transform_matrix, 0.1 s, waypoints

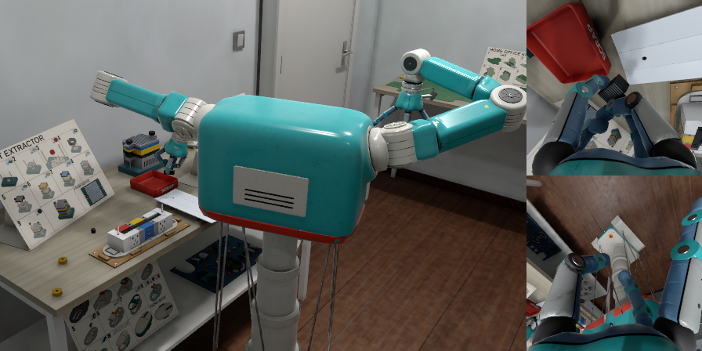R 354 -273 359, 0 0 -100, -100 0 0, 19, tips 0 -16 123, 93 0 111, 0 16 123, -96 0 108. L 294 499 113, -5 31 -95, 15 -94 -31, 0, tips 0 -18 98, 17 0 127, 0 -19 87, -10 0 122. Base. Camera -1283 -352 912, 87 28 -41, 32 -95 4
right matrix: 0.003 -1.000 0.001 0.354 -1.000 -0.003 -0.003 -0.273 0.003 -0.001 -1.000 0.359; gripper: 0.019; thumb: 0.000 -0.016 0.123; index: 0.093 0.000 0.111; middle: 0.000 0.016 0.123; ring: -0.096 0.000 0.108
left matrix: 0.987 0.154 -0.053 0.294 0.163 -0.938 0.307 0.499 -0.002 -0.312 -0.950 0.113; gripper: 0.000; thumb: 0.000 -0.018 0.098; index: 0.017 0.000 0.127; middle: 0.000 -0.019 0.087; ring: -0.010 0.000 0.122
base: 0.000 0.000 0.000

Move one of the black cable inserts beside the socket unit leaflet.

right matrix: 0.010 -1.000 0.007 0.353 -1.000 -0.010 -0.006 -0.273 0.006 -0.007 -1.000 0.359; gripper: 0.018; index: 0.096 0.000 0.108; ring: -0.096 0.000 0.109
left matrix: 0.992 0.119 -0.046 0.319 0.128 -0.944 0.304 0.419 -0.007 -0.307 -0.952 0.093; thumb: 0.000 -0.022 0.090; index: 0.008 0.000 0.124; middle: 0.000 -0.019 0.091; ring: -0.004 0.000 0.119
